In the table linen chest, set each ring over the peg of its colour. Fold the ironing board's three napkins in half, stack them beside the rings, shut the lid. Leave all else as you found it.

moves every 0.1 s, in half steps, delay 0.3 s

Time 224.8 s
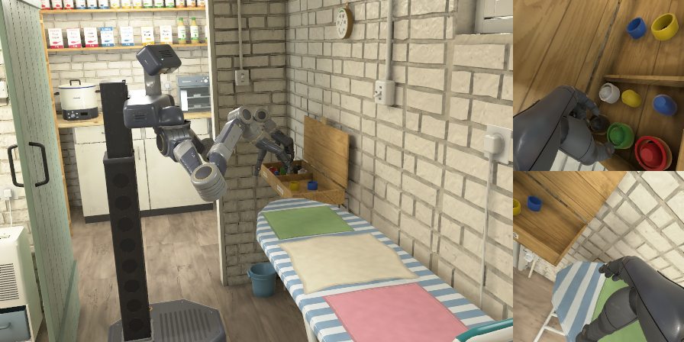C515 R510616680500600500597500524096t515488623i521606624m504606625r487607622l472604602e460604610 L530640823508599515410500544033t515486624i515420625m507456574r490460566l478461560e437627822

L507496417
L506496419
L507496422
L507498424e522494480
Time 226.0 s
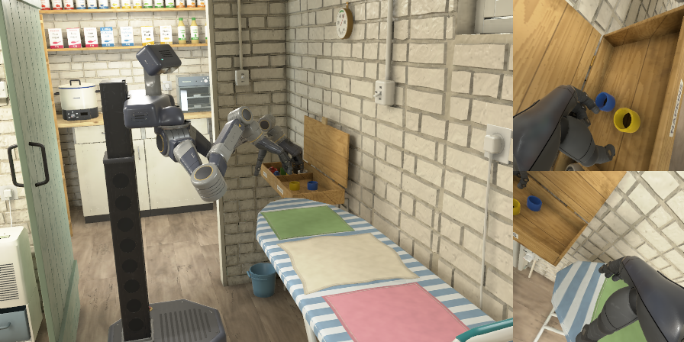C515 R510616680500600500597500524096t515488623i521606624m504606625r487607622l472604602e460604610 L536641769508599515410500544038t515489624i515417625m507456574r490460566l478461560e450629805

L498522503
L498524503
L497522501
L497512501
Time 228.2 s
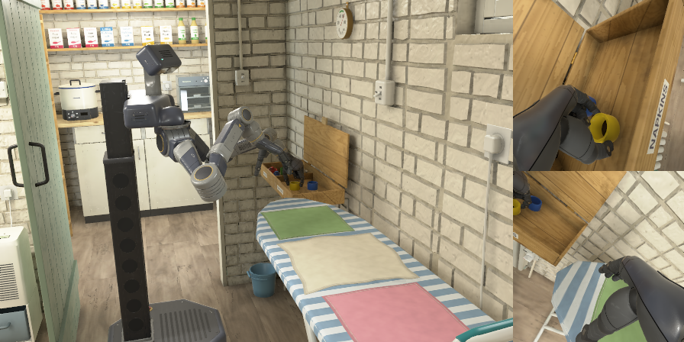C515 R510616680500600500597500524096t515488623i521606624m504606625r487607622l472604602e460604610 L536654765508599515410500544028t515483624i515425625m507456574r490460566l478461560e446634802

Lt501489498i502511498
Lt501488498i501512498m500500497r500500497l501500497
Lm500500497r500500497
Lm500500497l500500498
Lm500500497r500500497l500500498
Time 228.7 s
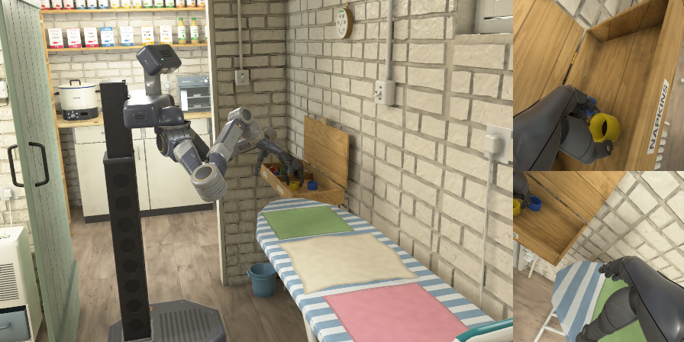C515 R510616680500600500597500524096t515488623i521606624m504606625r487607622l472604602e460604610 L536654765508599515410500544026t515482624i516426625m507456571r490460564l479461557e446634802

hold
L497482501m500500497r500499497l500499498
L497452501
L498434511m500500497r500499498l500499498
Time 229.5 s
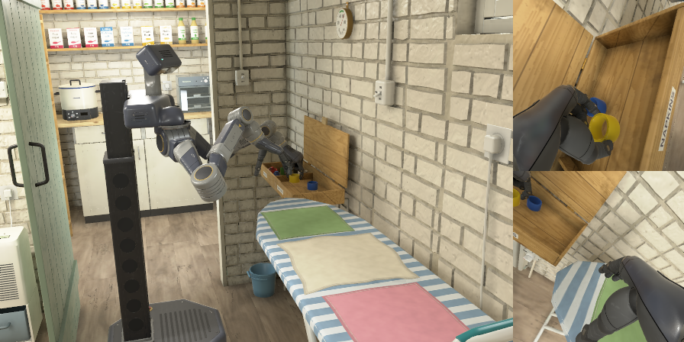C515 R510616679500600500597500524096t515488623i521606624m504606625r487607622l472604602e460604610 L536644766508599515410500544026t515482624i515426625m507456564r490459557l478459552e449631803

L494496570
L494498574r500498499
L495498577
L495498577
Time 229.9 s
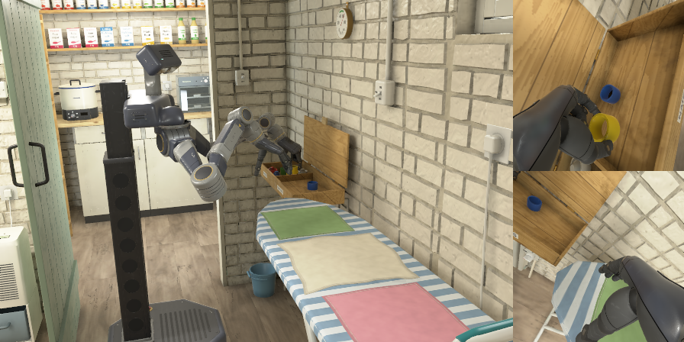C515 R510616680500600500597500524096t515488623i521606624m504606625r487607622l472604602e460604610 L535638779508599515410501544026t515482624i515426625m507455563r490458556l478458551e448628809

L494498574
L494506570
L495518568
L494520551
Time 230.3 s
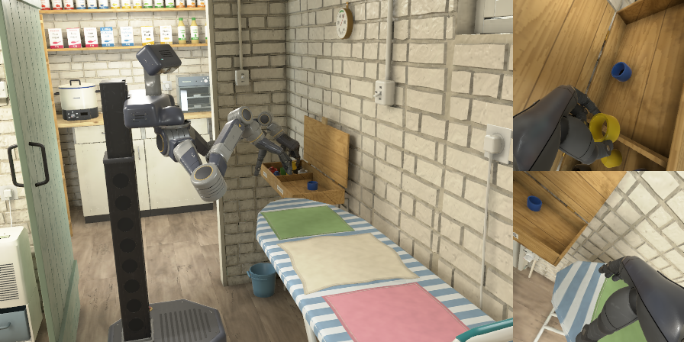C515 R510616680500600500597500524096t515488623i521606624m504606625r487607622l472604602e460604610 L534638796508599515410501544026t515482624i515426625m507455563r490457556l478458551e444628814

L496510521
Le499496506
L498498499
hold
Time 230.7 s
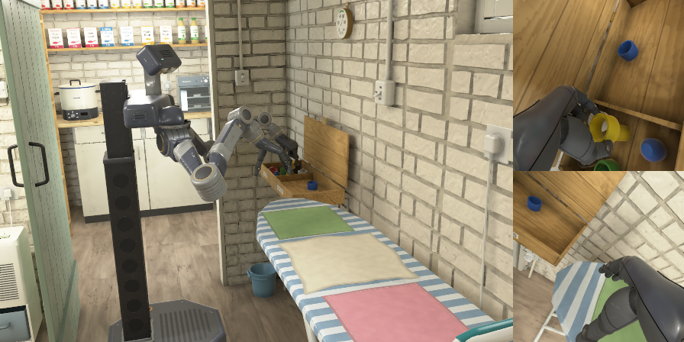C515 R510616680500600500597500524096t515488623i521606624m504606625r487607622l472604602e460604610 L534642808508599515410501544026t515482624i515426625m507455563r490457556l478458551e441628817

hold
L498502499
L498506499
L498510499
L497510501
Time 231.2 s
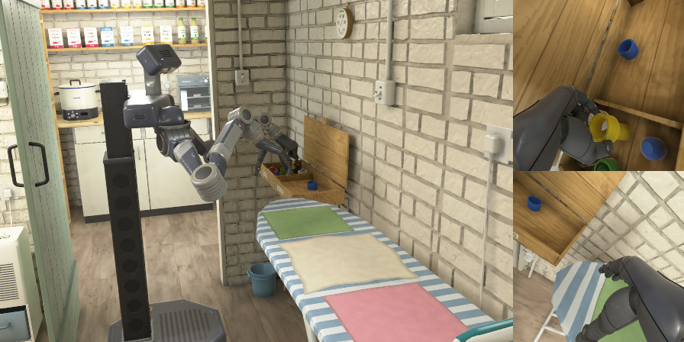C515 R510616680500600500597500524096t515488623i521606624m504606625r487607622l472604602e460604610 L534642808508599515410500544026t515482624i515426625m507455563r490457556l478458551e440628818

L497510501
L497510501
L497510501
L497510501
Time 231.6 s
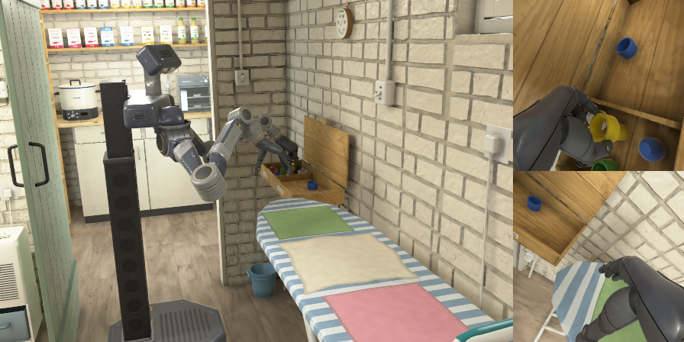C515 R510616680500600500597500524096t515488623i521606624m504606625r487607622l472604602e460604610 L534644808508599515410500544026t515482624i515426625m507455563r490457556l478458551e440629818

L497510501
L498510499
L498510499
L498508499
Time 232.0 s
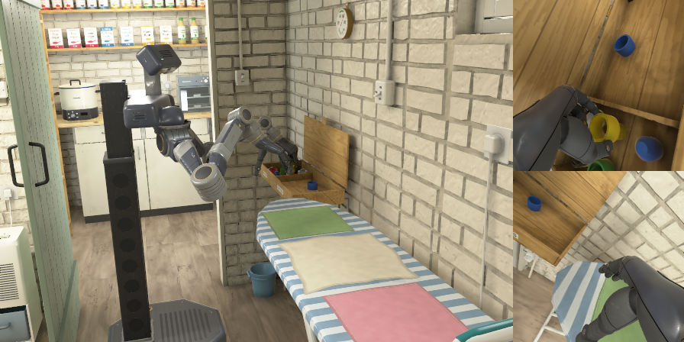C515 R510616680500600500597500524096t515488623i521606624m504606625r487607622l472604602e460604610 L534646808508599515410500544026t515482624i515426625m507455563r490457556l478458551e439630817

L497508501
L497510501
L497510501
L497510501
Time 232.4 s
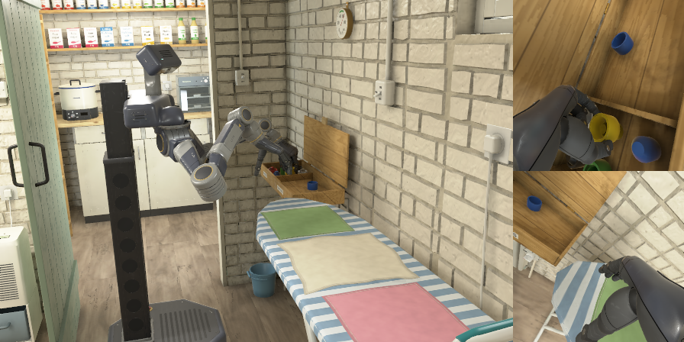C515 R510616680500600500597500524096t515488623i521606624m504606625r487607622l472604602e460604610 L534649808508599515410500544026t515482624i515426625m507455563r490457556l478458551e438631817

L500510500
L500510500
L498510499
hold
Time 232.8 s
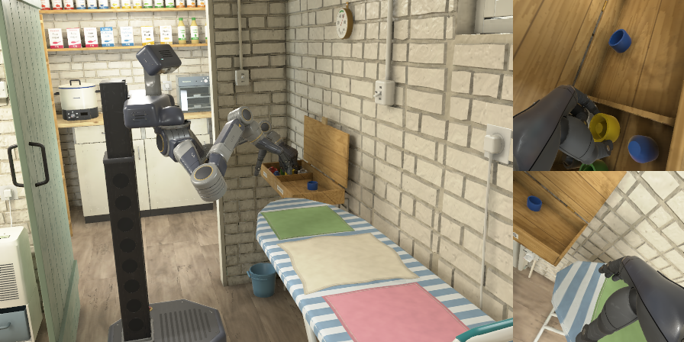C515 R510616680500600500597500524096t515488623i521606624m504606625r487607622l472604602e460604610 L534651808508599515410500544026t515482624i515426625m507455563r490457556l478458551e437632816

L497500501
hold
hold
Lt501494499i501506499
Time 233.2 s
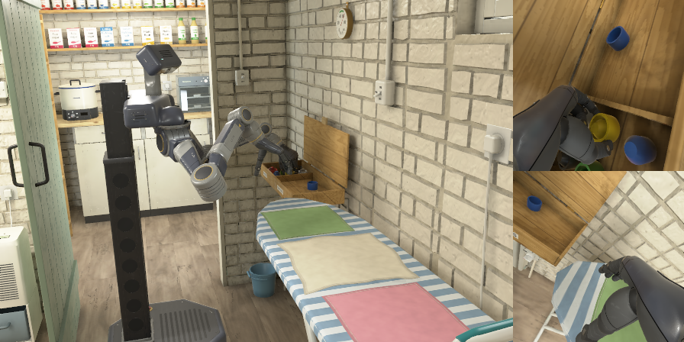C515 R510616680500600500597500524096t515488623i521606624m504606625r487607622l472604602e460604610 L534653808508599515410500544026t515482624i515426625m507455563r490457556l478458551e437633815

L497498501502502501500t500499500i500501500
Lt500501500i500498500
Lt500503500i500497500
Lt500503500i500497500
hold
L498496499t500501500i500498500m500501504r500502504l500501503
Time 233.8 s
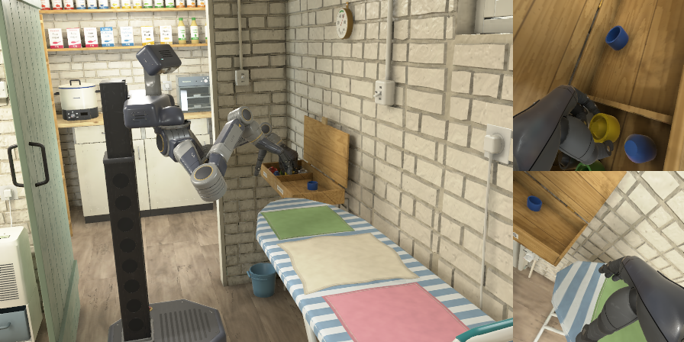C515 R510616680500600500597500524096t515488623i521606624m504606625r487607622l472604602e460604610 L534653808507598516411500545028t515483624i515425625m507455563r490457556l478458551e437633816

L498482499m500500506r500501503
L497466501m500500506r500502507l501502506
L498460499m500500506r500501504l500500503
L499460497m500501505r500500504l500500503
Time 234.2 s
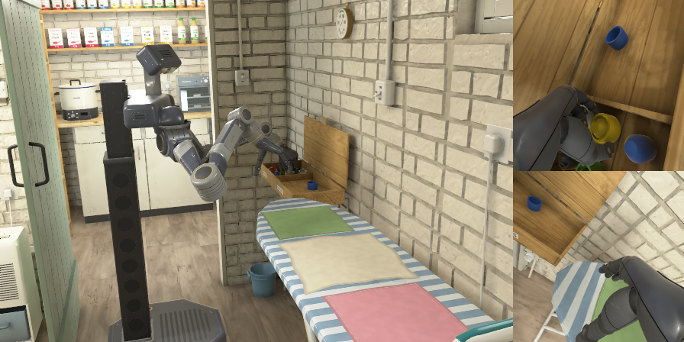C515 R510616680500600500597500524096t515488623i521606624m504606625r487607622l472604602e460604610 L534653808507598516411500545032t515486624i515422625m507455564r490457556l478459551e437633816

L501458494r500500502l500500502
L501462491m500501502r500500502
L499478494r500500502
Lr500500502l501500501
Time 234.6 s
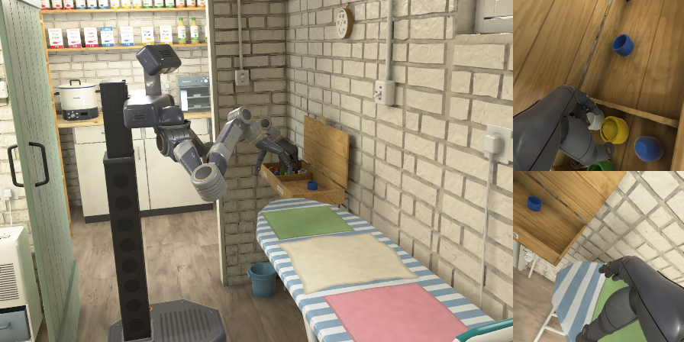C515 R510616680500600500597500524096t515488623i521606624m504606625r487607622l472604602e460604610 L534645808508598516411500545032t515486624i515421625m507456572r490459563l478460557e440630817

L497498501r500501501
Lr500501501
L500498496t500504500i500496500l500501501
L516496467497502501500
L531492439493504503500
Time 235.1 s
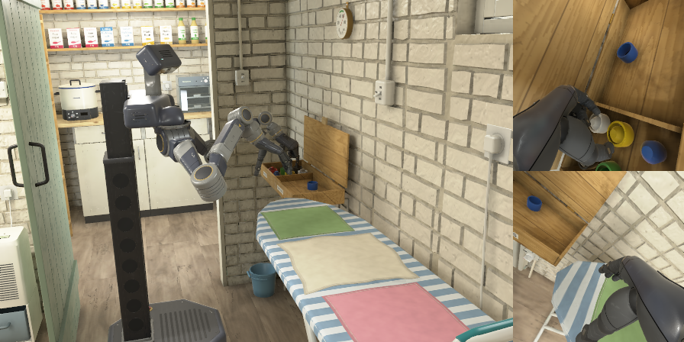C515 R510616680500600500597500524096t515488623i521606624m504606625r487607622l472604602e460604610 L534640806507598516411500545032t515486624i515421625m507457574r490459566l479460559e442627817

L537490426491504504500
L534492427491504504500e541474476
L532496430492504505500
L531496435492504505500
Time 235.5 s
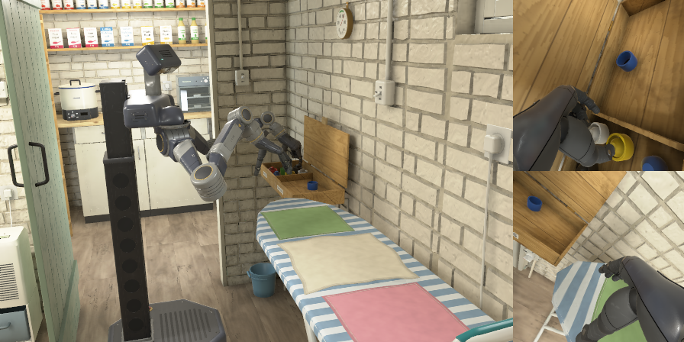C515 R510616680500600500597500524096t515488623i521606624m504606625r487607622l472604602e460604610 L538640800506599513411500546037t515489624i515417625m507457574r490460566l478461560e446626815

L530496436491506504500
L529498438491506504500
L529502443492504502500
L528508444493502503500
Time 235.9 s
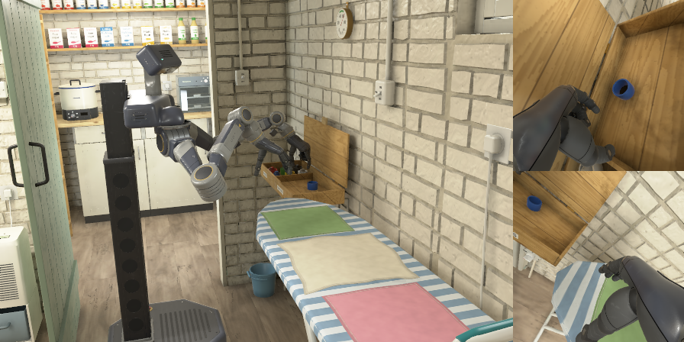C515 R510616680500600500597500524096t515488623i521606624m504606625r487607622l472604602e460604610 L546639784503600507413499549037t515489624i515417625m507457574r490460566l478461560e454620809

L524528447
L521546452
L511544474
L501530494
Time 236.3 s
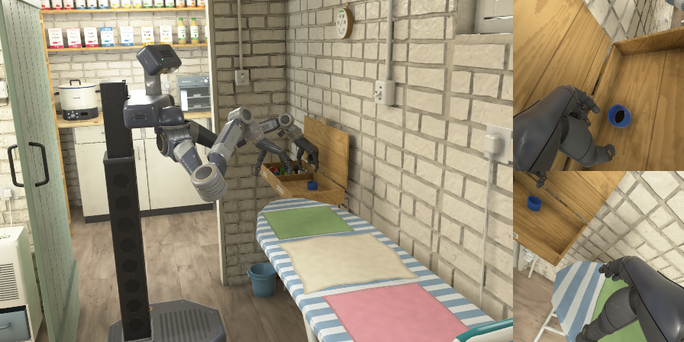C515 R510616680500600500597500524096t515488623i521606624m504606625r487607622l472604602e460604610 L553640770500600501414499552037t515489624i515417625m507457574r490460566l478461560e461616801

L496522502
L496522502
L499522502
L497522501
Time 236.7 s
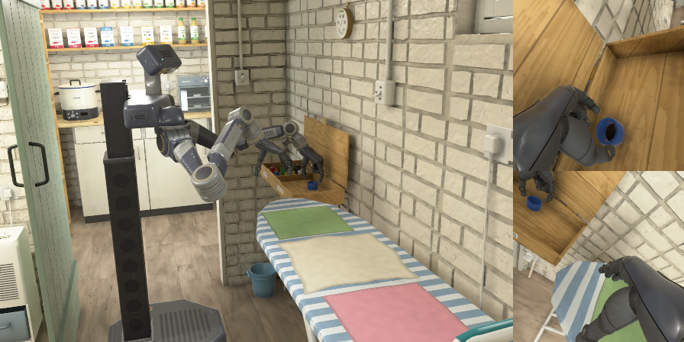C515 R510616679500600500597500524096t515488623i521606624m504606625r487607622l472604602e460604610 L556648763499600500414499552037t515489624i515417625m507457574r490460566l478461560e462617796

L497512501
hold
hold
Lt500495500i500504500
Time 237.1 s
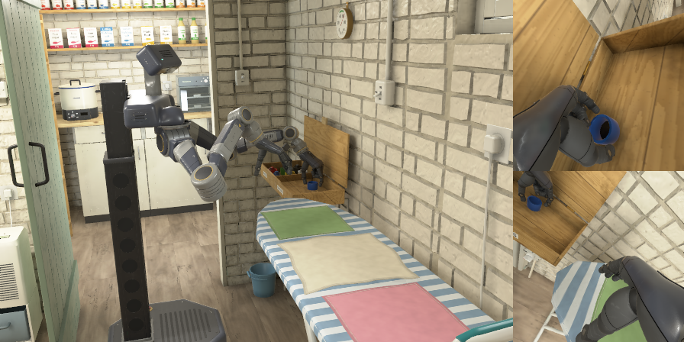C515 R510616679500600500597500524096t515488623i521606624m504606625r487607622l472604602e460604610 L556654763500600500414499552037t515489624i515417625m507457574r490460566l478461560e461619795

Lt500494500i500505500
Lt500494500i500505500
Lt500496500i500505500
Lt500497500i500505500
Lt500497500i500505500
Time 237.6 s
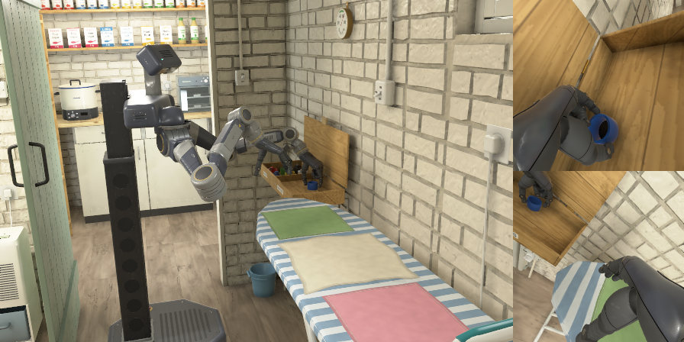C515 R510616679500600500597500524096t515488623i521606624m504606625r487607622l472604602e460604610 L556654763500600500414500552031t515485624i515421625m507457574r490460566l478461560e461619795

Lt500499500i500501500
Lt501495499i501505499m500500499r500500499l501500499
Lt501490499i501509499m500500497r500500497l501500497
Lt501489498i501511498
Lt500488498i501512498m500500497r500500497l501500497
Lm500500497r500500497l501499497
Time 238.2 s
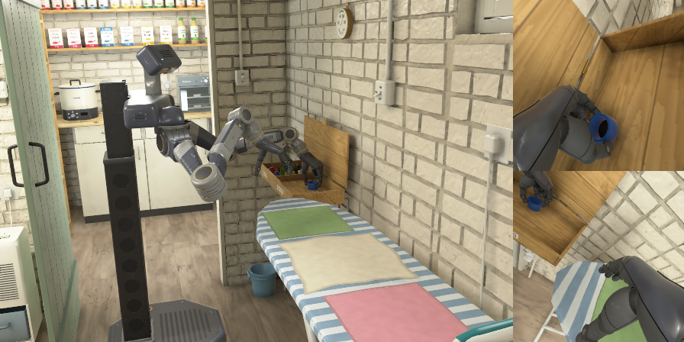C515 R510616679500600500597500524096t515488623i521606624m504606625r487607622l472604602e460604610 L556654763500600500414500552027t515483624i515425625m507457574r490460566l479461560e461619795

Lm500500497r500500497
Lm500500497r500500497l500500498
Lm500500497r500500497l500500498
L497494501
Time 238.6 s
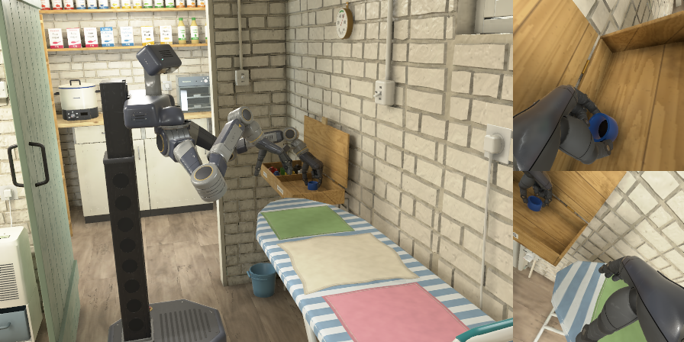C515 R510616680500600500597500524096t515488623i521606624m504606625r487607622l472604602e460604610 L556654763500600500414500552025t515481624i515426625m507457570r490460562l479461556e461619795

L497466501m500500497r500499498l500499498
L495438504
L482432517e504478524
L468442532500502500500m500499499r499499499l500499499
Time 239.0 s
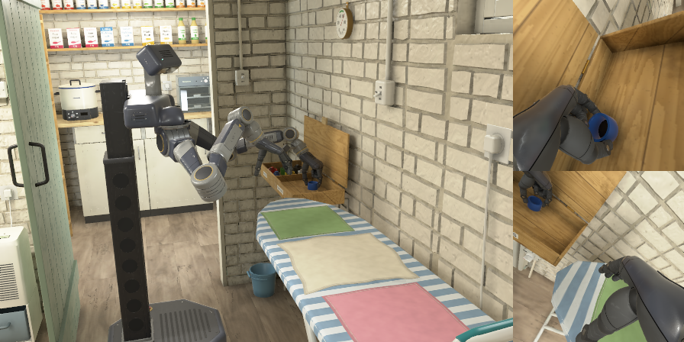C515 R510616680500600500597500524096t515488623i521606624m504606625r487607622l472604602e460604610 L556654763500600500414499552025t515481624i515426625m507457566r490460559l479460553e461619795

L461464544500506500500
L456486548500508500500
L451496552499508502500m500499499r500499499
L449496555499508502500
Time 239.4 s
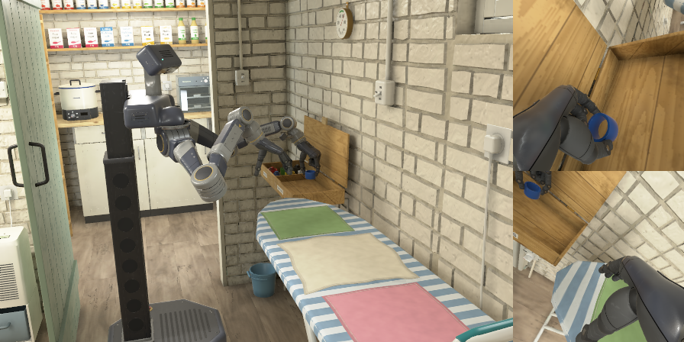C515 R510616679500600500597500524096t515488623i521606624m504606625r487607622l472604602e460604610 L553641767500600501415500552025t515481624i515426625m507456564r490459557l479459552e461616800

L445496558500510500500
L443498561500510500500
L442498563499510502500
L443498561499508502500
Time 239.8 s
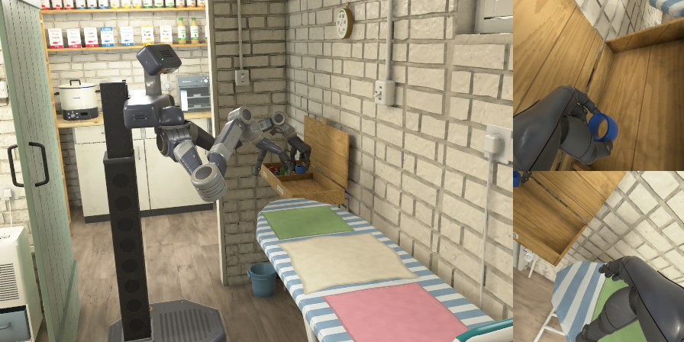C515 R510616680500600500597500524096t515488623i521606624m504606625r487607622l472604602e460604610 L543639778500600500418500557026t515481624i515426625m507455563r490458556l478459551e454621808

L444498559500508500500
L445500558500508500500e463510529
L449512555500506500500
L456522548
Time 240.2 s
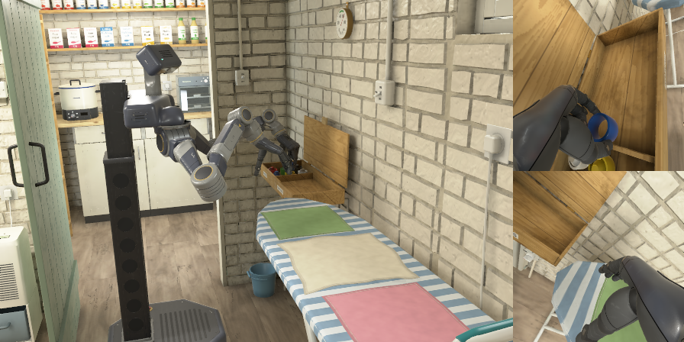C515 R510616680500600500597500524096t515488623i521606624m504606625r487607622l472604602e460604610 L530639791500600500422500563026t515481624i515426625m507455563r490458556l478459551e446626814

L473518528
hold
L497500501
hold
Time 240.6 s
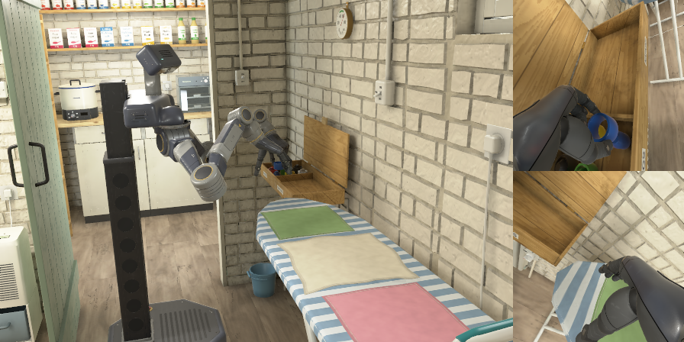C515 R510616680500600500597500524096t515488623i521606624m504606625r487607622l472604602e460604610 L519641803501600500425501566026t515481624i515426625m507455563r490458556l478459551e437630819

hold
L497502501
L497508501
L497510501
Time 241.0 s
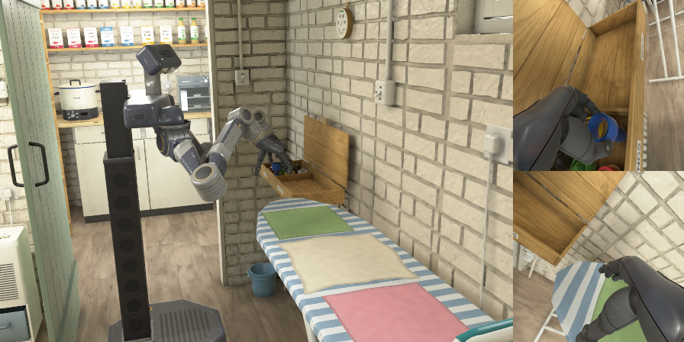C515 R510616680500600500597500524096t515488623i521606624m504606625r487607622l472604602e460604610 L518642805501600500425500566026t515481624i515426625m507455563r490458556l478459551e436631819

L497510501
L498510499
L498510499
L498510499
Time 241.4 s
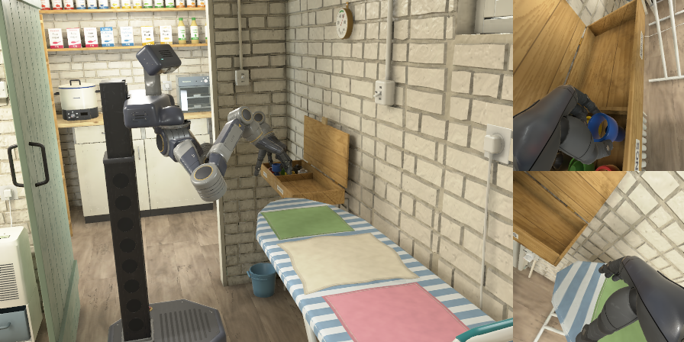C515 R510616680500600500597500524096t515488623i521606624m504606625r487607622l472604602e460604610 L518644805500600500425500566026t515481624i515426625m507455563r490458556l478459551e435632819

L497510501
L497510501
L497510501
L498510499
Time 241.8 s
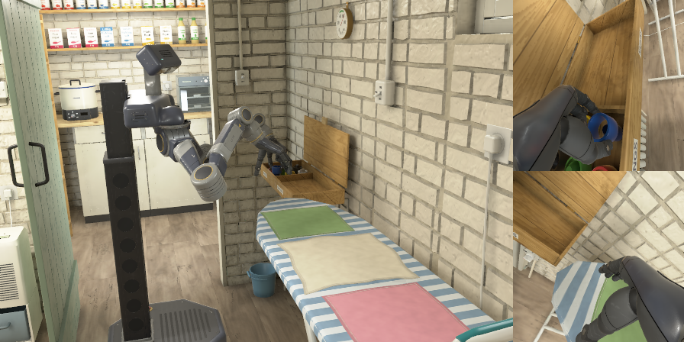C515 R510616680500600500597500524096t515488623i521606624m504606625r487607622l472604602e460604610 L518646805500600500425500566026t515481624i515426625m507455563r490458556l478459551e434633818

L498510499
L498510499
L497510501t502489499r500499499
L497510501
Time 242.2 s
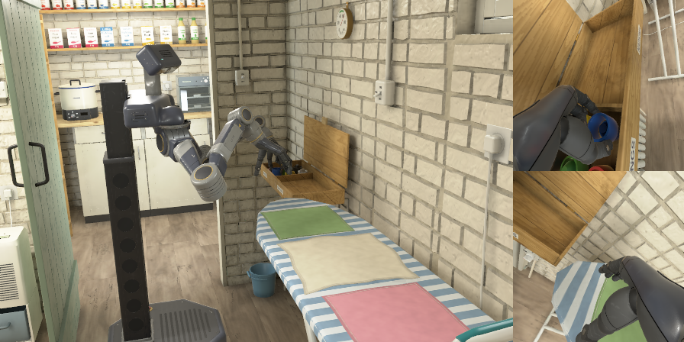C515 R510616680500600500597500524096t515488623i521606624m504606625r487607622l472604602e460604610 L518649805500600500425500566026t515481624i515426625m507455563r490458556l478459551e433634818

L497510501
L499506502
hold
L498500499
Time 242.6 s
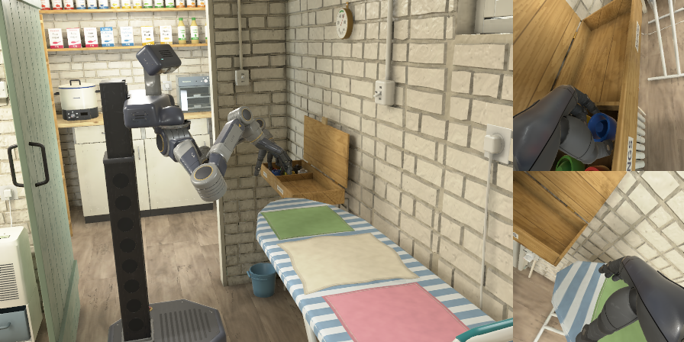C515 R510616680500600500597500524096t515488623i521606624m504606625r487607622l472604602e460604610 L518651805500600500425500566026t516481624i515426625m507455563r490457556l478459551e433635817

hold
Lt500488498
hold
Lt500491499i501509499
L497498501499500502500t500497500i500503500
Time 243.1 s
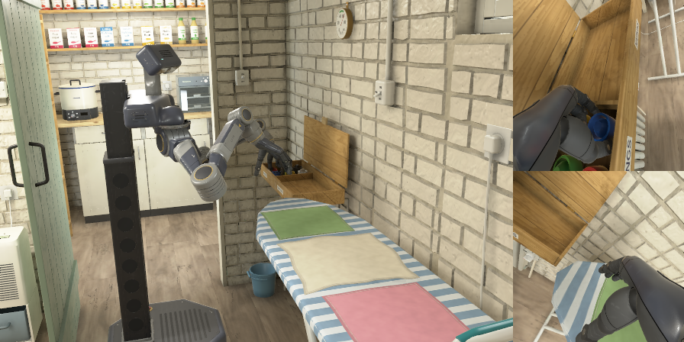C515 R510616680500600500597500524096t515488623i521606624m504606625r487607622l472604602e460604610 L518652805500600500425500566026t516481624i515426625m507455563r490457556l478459551e432636817

Lt500501500i500499500
Lt500502500i500498500
Lt500503500i500497500
Lt500503500i500497500
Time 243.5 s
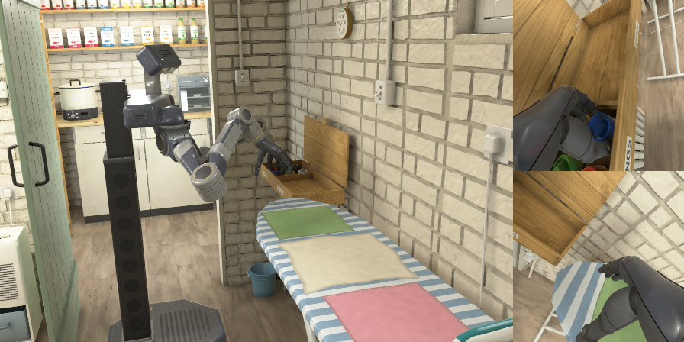C515 R510616680500600500597500524096t515488623i521606624m504606625r487607622l472604602e460604610 L518652805500600500425500566027t516482625i515425626m507455563r490457556l478459551e433635817

Lm500500501r500500501l500500501
L500496500m500501505r500501504l500500503
L500482500m500501506l500501503
L497466501m500500506r500502506l501502505
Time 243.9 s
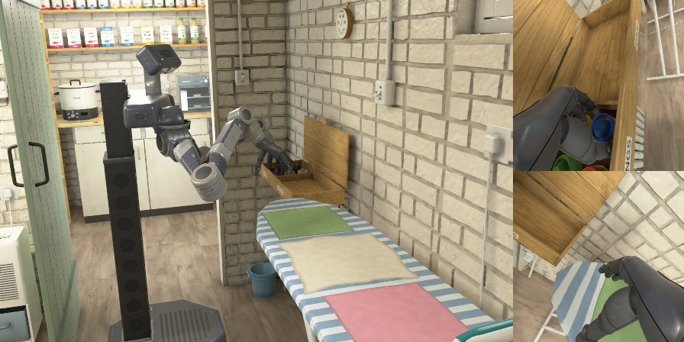C515 R510616680500600500597500524096t515488623i521606624m504606625r487607622l472604602e460604610 L518652805500600500425500566032t516485625i515422626m507455563r490457556l478459551e433635817

L498460499m500500506r500500504l500501503
L498460496t499500500m500501505r500500504l500500503
L500460493r500500502l500500502
L501462491r500500502
